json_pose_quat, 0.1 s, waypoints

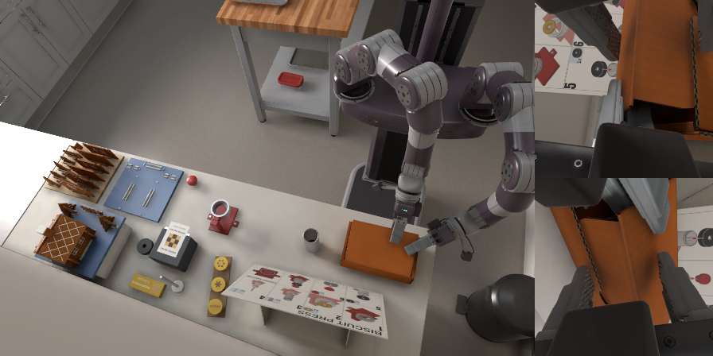R 438 46 949, 62 0 -79, 79 2 62, 66. L 477 94 948, 61 -74 -28, -39 2 -92, 7. Base. Camera 871 -38 2050, -40 -29 -87, -34 93 -16
{"right": {"position": [0.438, 0.046, 0.949], "rotation": [0.231, 0.662, 0.675, 0.229], "gripper": 0.066}, "left": {"position": [0.477, 0.094, 0.948], "rotation": [0.121, -0.377, 0.705, -0.588], "gripper": 0.007}, "base": [0.000, 0.000, 0.000]}

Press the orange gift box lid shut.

{"right": {"position": [0.438, 0.047, 0.950]}, "left": {"position": [0.476, 0.094, 0.948], "rotation": [0.119, -0.379, 0.704, -0.589], "gripper": 0.004}, "base": [0.000, 0.000, -0.001]}
